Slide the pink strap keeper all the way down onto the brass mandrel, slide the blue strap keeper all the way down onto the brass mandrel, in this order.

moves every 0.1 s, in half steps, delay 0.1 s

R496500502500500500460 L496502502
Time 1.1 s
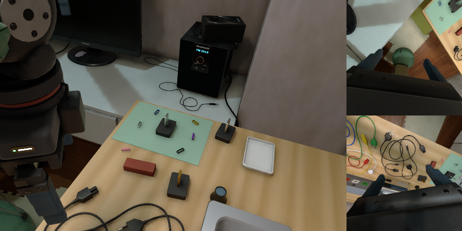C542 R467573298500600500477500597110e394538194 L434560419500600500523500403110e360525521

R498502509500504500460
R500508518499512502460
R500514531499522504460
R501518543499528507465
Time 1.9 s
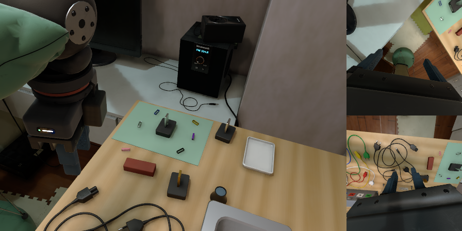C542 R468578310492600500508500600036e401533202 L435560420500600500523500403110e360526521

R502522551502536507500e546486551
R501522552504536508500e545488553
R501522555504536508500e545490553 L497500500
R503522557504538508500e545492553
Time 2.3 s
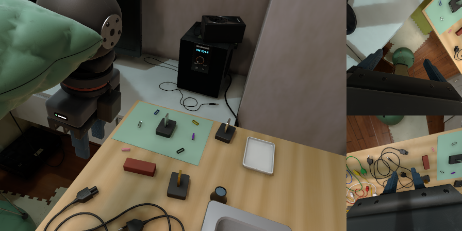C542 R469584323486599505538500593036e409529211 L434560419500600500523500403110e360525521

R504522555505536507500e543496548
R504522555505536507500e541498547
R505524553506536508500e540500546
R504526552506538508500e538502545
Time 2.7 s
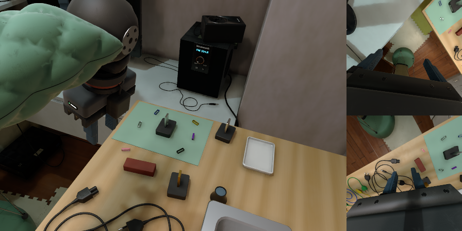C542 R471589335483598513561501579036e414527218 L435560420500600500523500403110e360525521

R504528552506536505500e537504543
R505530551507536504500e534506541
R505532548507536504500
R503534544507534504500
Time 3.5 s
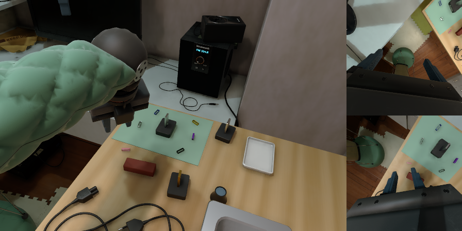C542 R474602352486594530591501541036e420529224 L434560420500600500523500403110e360525521

R502548525509534502500
R502550520507534501500
R503544513507532501500
R501542508507528501500e516512516
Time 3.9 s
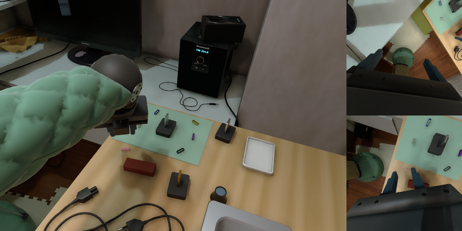C542 R475613357493592537599501516036e422531226 L434560420500600500523500403110e360525521

R499536504506524499500e515516513
R499524502504518498500e516524508
R500514500504510498500e516524506
Re518518512
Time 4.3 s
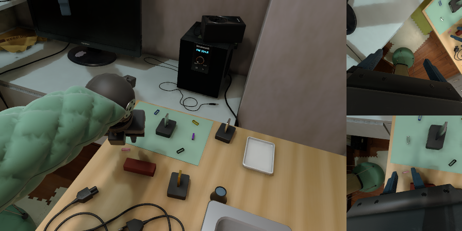C542 R475619358500591542600500500036e422532225 L434560420500600500523500403110e360525521

R497502500500500500500
hold
hold
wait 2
R496500502
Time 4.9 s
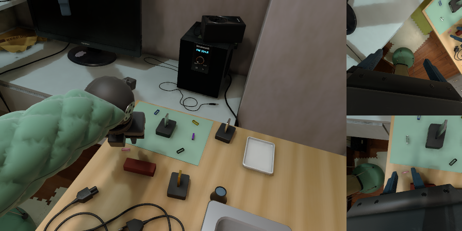C542 R475620358500591542600500500036e422533224 L434560420500600500523500403110e360525521

hold
L497500500
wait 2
R497514500500498500500
R497528500498496499500
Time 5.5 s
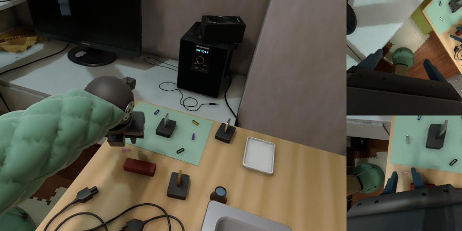C542 R475620358500591542600500500036e422533224 L434560420500600500523500403110e360525521

R497534500498494499500
R497532500500494500500
R497528500
R497518500
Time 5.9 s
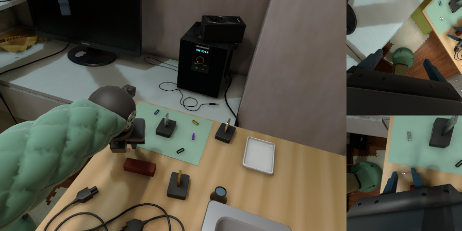C542 R475626358498591542600500504036e424537225 L435560420500600500523500403110e360525521

hold
hold
hold
hold
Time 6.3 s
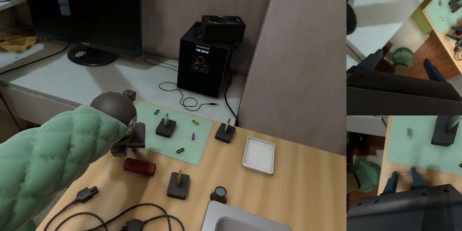C542 R475628358498591542600500504036e424538225 L434560419500600500523500403110e360525521

R499502502500500500480
hold
R497500500
hold
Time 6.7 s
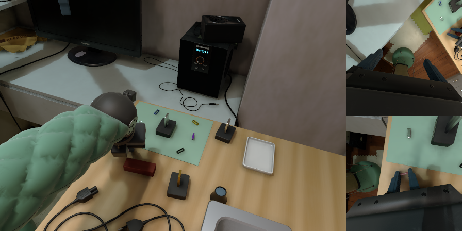C542 R475629358498591542600500504021e425538225 L435560420500600500523500403110e360525521

R497500500498500499500
R497500500487500500494
R497500500476500498500e530484558
R499498504466500498500e538484573
R499498507463500498500
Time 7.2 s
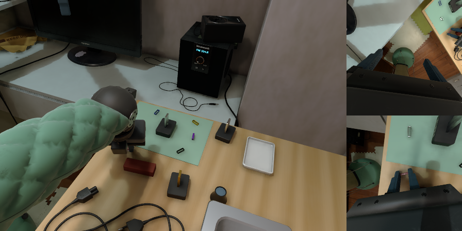C542 R475628358498594534600500504021e426535229 L434559419500600500523500403110e360525521

R501496511460500498500
R501496514460500498500
R503498518461500497500e544492604
R505498519463500498500e544508601
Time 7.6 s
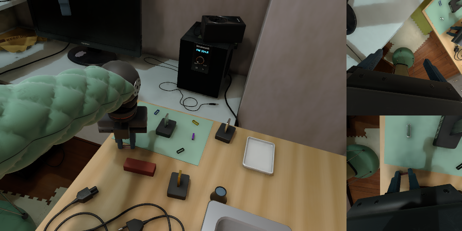C542 R476628360499600507600501504021e431526246 L435560420500600500523500403110e360525520

R506500518462500499500e539498613
R506500518461500497500
R504502517461500497500e531500614
R501504514463500498500e535528596
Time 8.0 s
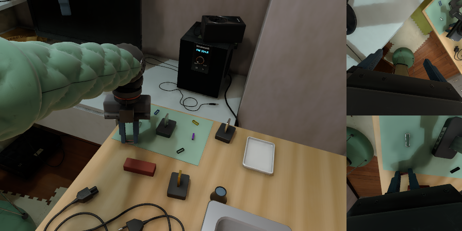C542 R478628364501598479600500504021e437522265 L435560420500600500523500403110e360525521

R499502507473500498500e530534574
R500502500481500498500
R498500499490500500500
R497500497
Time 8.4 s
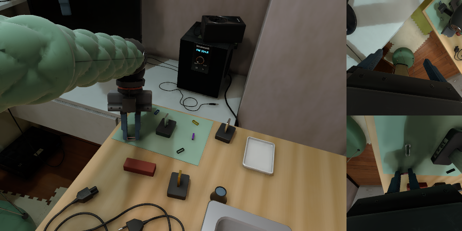C542 R478628367502591459600500504021e440523279 L435560420500600500523500403110e360525520

hold
hold
hold
hold
R500502497
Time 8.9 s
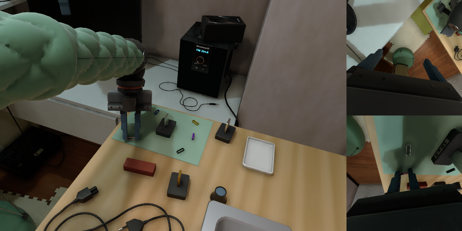C542 R478628367502590457600500504021e441523280 L434560420500600500523500403110e360525521

R499504494
hold
hold
hold
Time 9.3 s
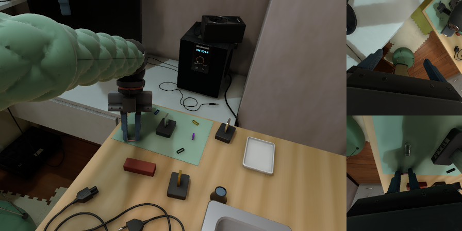C542 R478628366502591458600500504021e441523280 L434560420500600500523500403110e360525521

R500502497500500500515
hold
hold
hold
R498502499503500500500
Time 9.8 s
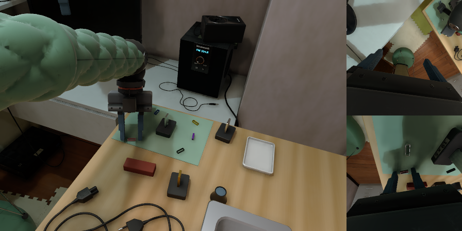C542 R478628366501590457600500504036e441523280 L434560420500600500523500403110e360525521

R498500499513500500500
R500500497527500502500
R501500496536498501500
R498500496536498501500
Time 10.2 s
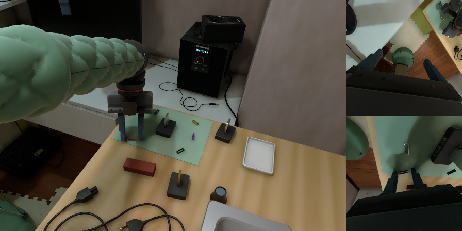C542 R478628366501595470600500504036e440525273 L434560420500600500523500403110e360525520

R498502499537494502500
R500504500536486504500
R501502498523458503500e505546463
R500502497512428502500
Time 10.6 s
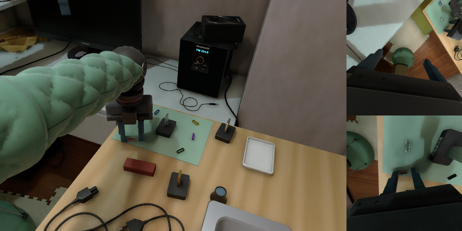C542 R479629366501600496598500519036e438534254 L434560420500600500523500403110e360525521

R499502502504410501500e513536500
R499502502502404501500
R500500500502398501500
R498502499502400504500e515538504
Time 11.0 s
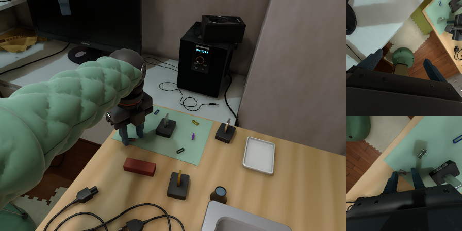C542 R479628367502600499569500573036e438537251 L434560420500600500523500403110e360525520

R498502499500408503500
R498502499500418500500
R498504499500438500500e513524516
R498502499500456500500
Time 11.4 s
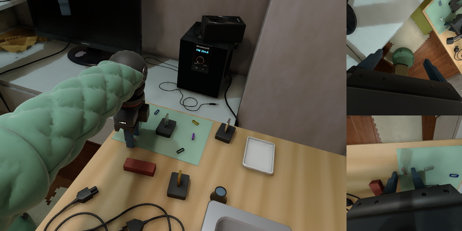C542 R479629366500600500511500599036e439543249 L434560420500600500523500403110e360525521

R499500502500476500500
hold
R498502499
hold
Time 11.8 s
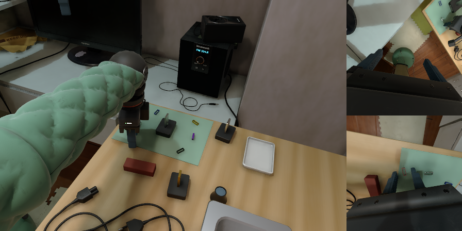C542 R479629366500600500496500600036e439544249 L434560420500600500523500403110e360525521

R498500499500500500464
hold
hold
hold
hold
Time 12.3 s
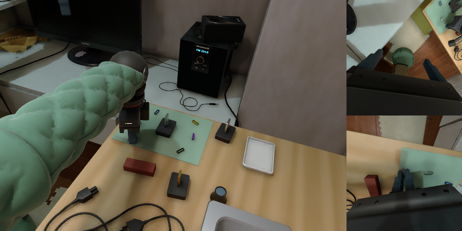C542 R479629366500600500496500600007e439544248 L434560420500600500523500403110e360525521

hold
hold
hold
R496500502
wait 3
R498484499500504500500
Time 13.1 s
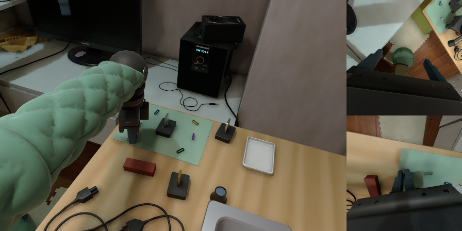C542 R479629367500600500496500600007e439544249 L434560420500600500523500403110e360525521

R498468499500508500500
R498460499500518500500
R497462500500528500500
R500464497500532500500e503484518
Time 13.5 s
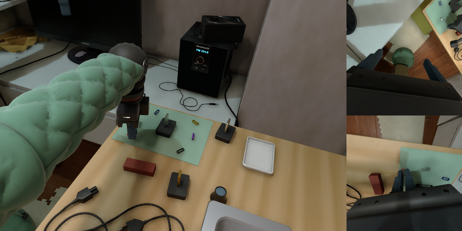C542 R479623367500600500506500600007e438540248 L434560420500600500523500403110e360525521

R502464494500532500500
R505466491500530500500
R507472488500530500500
R511474483500530500500
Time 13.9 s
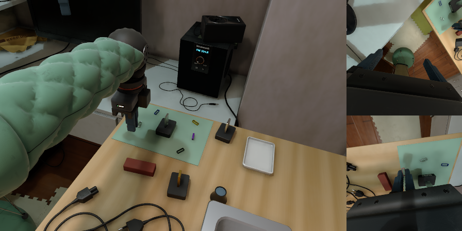C542 R480616366500600500526500596007e437536247 L434560420500600500523500403110e360525521

R515478479500530500500
R518482476500530500500
R520484473498532499500e502498507
R523488469498534499500e502498507
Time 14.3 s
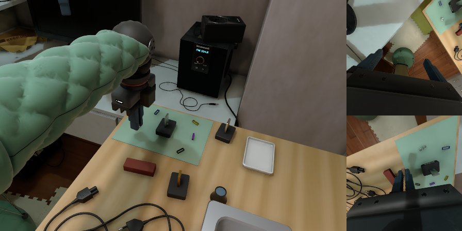C542 R484611361500600500550500587007e434533244 L434560420500600500523500403110e360525521

R523492469500534500500e503504505
R524498468500536500500e505508504
R525498466500536500500
R525498466500536500500
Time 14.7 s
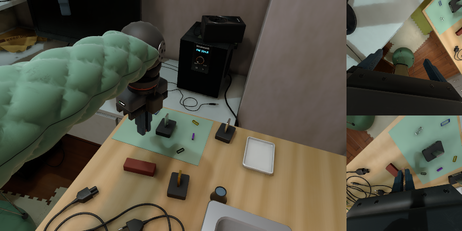C542 R489609355500600500569500573007e432532242 L434560420500600500523500403110e360525521

R525500466498536499500
R524500468500536497500
R524500468501536498500
R524500468500536500500e508506509
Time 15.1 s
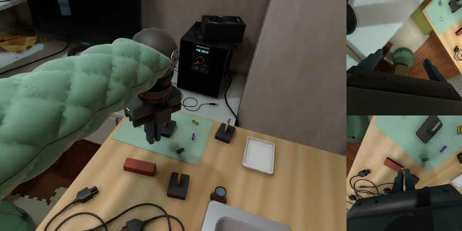C542 R495609348500600500585500552007e430533238 L434560420500600500523500403110e360525521

R525500466500536500500e510504513
R524500468500534500500e510506513
R525502466500536500500
R525502466498536499500
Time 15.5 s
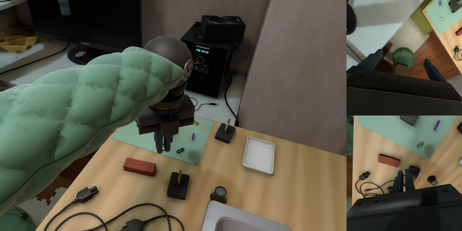C542 R501609340500600500597500524007e428532235 L434560420500600500523500403110e360525521

R525500466498536499500
R524500468500536500500
R523502469500536500500
R516504477500526500500
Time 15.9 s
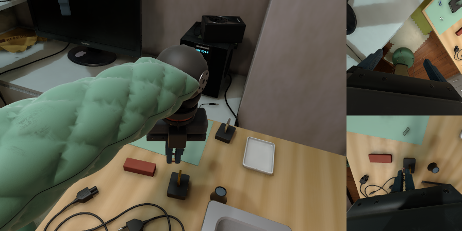C542 R507609333500600500600500497007e427533233 L434560420500600500523500403110e360525521

R509504486498516499500
R502504494498508499500
R500502500500504500500
R499506502500506500500
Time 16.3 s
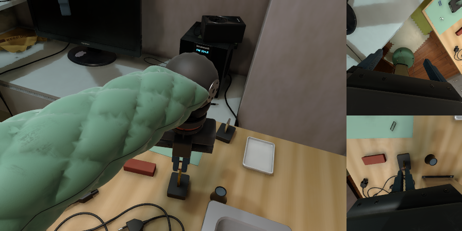C542 R509610330500600499599500486007e427533232 L434560419500600500523500403110e360525521

R497508500501508498500e520508527
R497508500e520508527
R497502500500502500500e520508527
hold
